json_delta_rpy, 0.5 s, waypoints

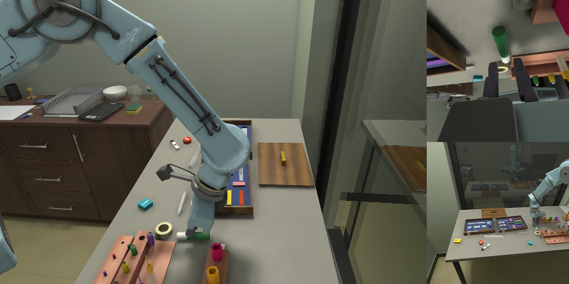R 484 -262 41, -29 29 -91, -70 -71 0, 22. Camera 241 -637 486, 56 66 -50, 74 -67 -6

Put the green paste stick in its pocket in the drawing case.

{"arm": {"position": {"x": 1.5, "y": -3.6, "z": -22.2}, "rotation": {"roll": -0.2, "pitch": -0.5, "yaw": 0.7}, "grip": 0.16}}
